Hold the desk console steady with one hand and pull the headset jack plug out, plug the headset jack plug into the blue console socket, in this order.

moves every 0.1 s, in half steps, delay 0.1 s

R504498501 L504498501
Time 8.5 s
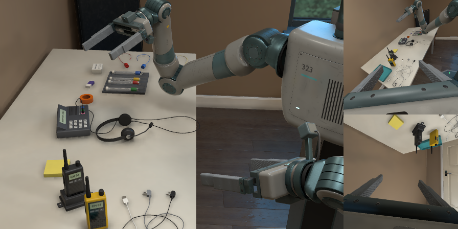C530 R445631568434530432569490429128e506688644 L532643438444545570581514557128e633667405

R498508506504496499500
R490524514509492496500
R481544524519486493500
R474562532528480491500
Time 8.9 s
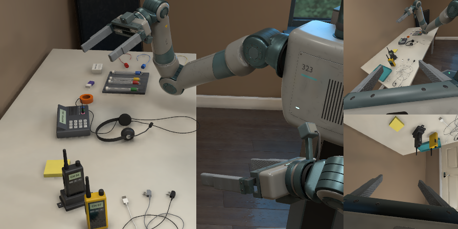C530 R444634570437535431572492431128e507688645 L532643438444545570581513557128e633667405

R470572539532474489500
R469576543537472488500
R468576545537472488500
R470574545538472490500
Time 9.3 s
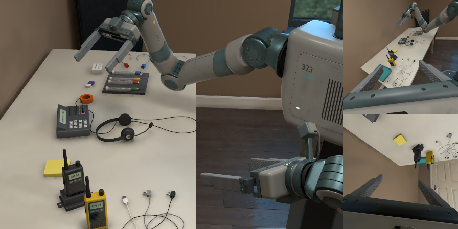C530 R438647576451552430582500442128e508684649 L532643438444545570581514557128e633667405

R470574545538474490500
R470572545538474490500
R470572547538474490500
R470570547540474491500
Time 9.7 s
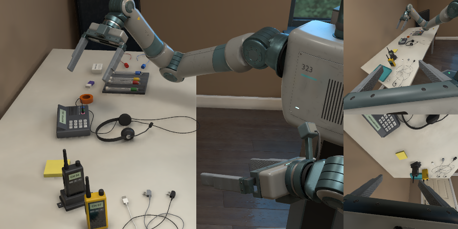C530 R432660584465569437590506457128e506676653 L532643438444545570581514557128e634667405

R471570550540474493500
R471568550540474493500
R470566552540476493500
R470564552542476493500
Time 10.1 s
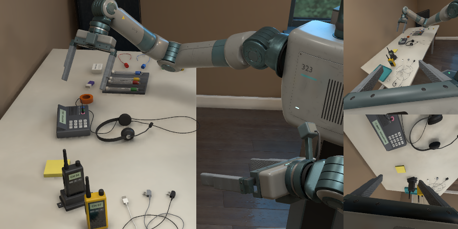C530 R427672592478583449596509473128e503667655 L532643438444545570581514557128e634667405

R472562552542476493500
R472562552542476493500
R470560552541476495500
R470558552541476495500
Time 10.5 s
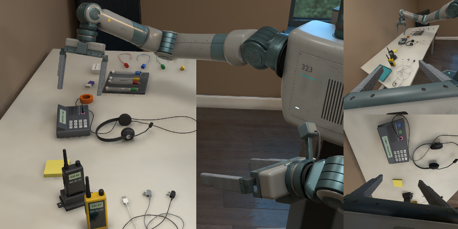C530 R421683601488594468599509490128e499655656 L532643438444545570581514557128e634667405

R470556554541476495500
R470556554541478495500
R470554554541478495500
R472552554543478496500
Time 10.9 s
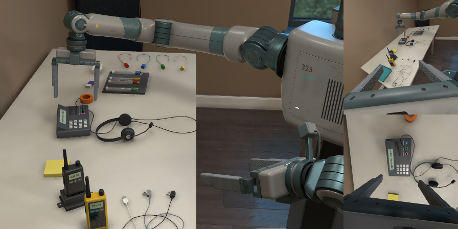C530 R416694609494599490600506506128e494642654 L532643438444545570581514557128e634667405

R473546550538480497500
R477538543534482497500
R484528535524488497500
R489518524515492498500
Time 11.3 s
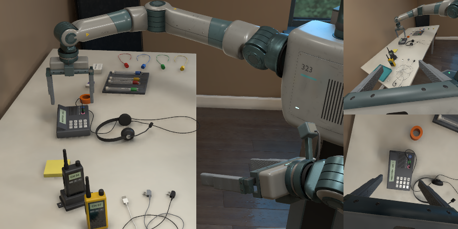C530 R411701617497599510598501518128e489625648 L532643438444545570581514557128e634667405

R494512515508496500500
R498504508
hold
hold
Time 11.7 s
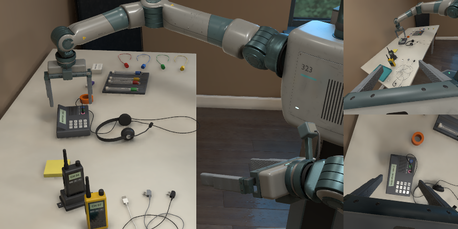C530 R410703619497599514598500519128e488622646 L532643438444545570581514557128e634667405

hold
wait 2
R508494502
hold
R508494502
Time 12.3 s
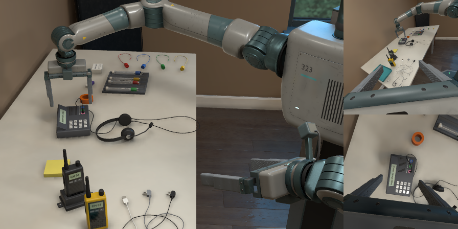C530 R410703619497599514598500519128e488623647 L532643438444545570581514557128e634667405

hold
hold
R504518501
R504540501
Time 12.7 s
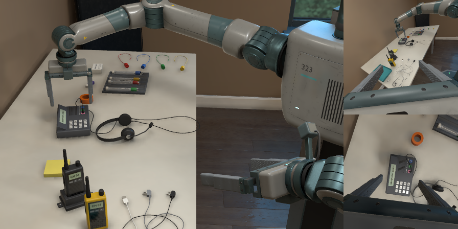C530 R410703619497599514598500519128e488623647 L532643438444545570581514557128e634667405

R503562503
R504570501
R504570501
R504562501
